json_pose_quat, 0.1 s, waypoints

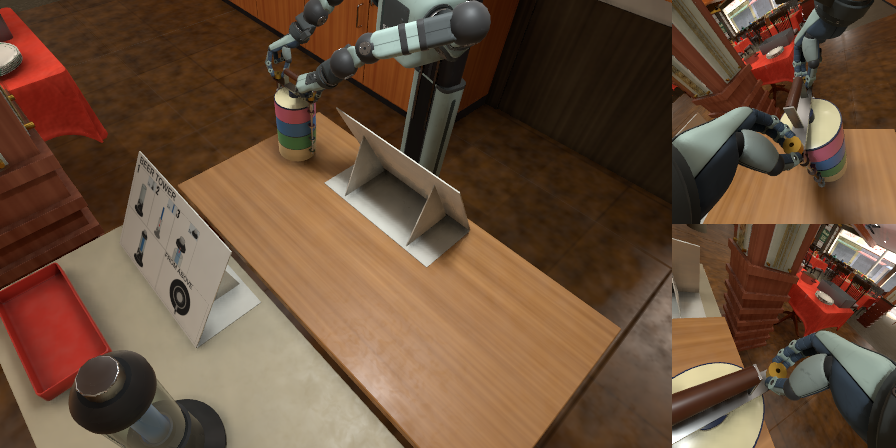R 522 -8 253, 26 28 -92, 75 -67 1, 17, tips 12 23 104, 20 52 106, 5 53 106, -8 36 47. L 483 138 252, -21 -32 -92, -81 58 -2, 16, tips 12 -24 104, 20 -53 105, 5 -52 105, -8 -35 47. Base. Camera 929 1107 979, -31 -55 -77, -89 46 2
{"right": {"position": [0.522, -0.008, 0.253], "rotation": [0.076, -0.895, -0.401, -0.179], "gripper": 0.017, "thumb": [0.012, 0.023, 0.104], "index": [0.020, 0.052, 0.106], "middle": [0.005, 0.053, 0.106], "ring": [-0.008, 0.036, 0.047]}, "left": {"position": [0.483, 0.138, 0.252], "rotation": [0.172, 0.445, -0.873, 0.097], "gripper": 0.016, "thumb": [0.012, -0.024, 0.104], "index": [0.020, -0.053, 0.105], "middle": [0.005, -0.052, 0.105], "ring": [-0.008, -0.035, 0.047]}, "base": [0.000, 0.000, 0.000]}

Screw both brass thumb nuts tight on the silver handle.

{"right": {"position": [0.522, -0.009, 0.253], "rotation": [0.076, -0.902, -0.386, -0.178], "gripper": 0.002, "thumb": [0.014, 0.037, 0.101], "index": [0.019, 0.046, 0.104], "middle": [0.005, 0.046, 0.103], "ring": [-0.008, 0.035, 0.048]}, "left": {"position": [0.481, 0.137, 0.252], "rotation": [0.172, 0.432, -0.881, 0.093], "gripper": 0.002, "thumb": [0.013, -0.038, 0.100], "index": [0.019, -0.045, 0.103], "middle": [0.005, -0.046, 0.102], "ring": [-0.008, -0.034, 0.048]}}
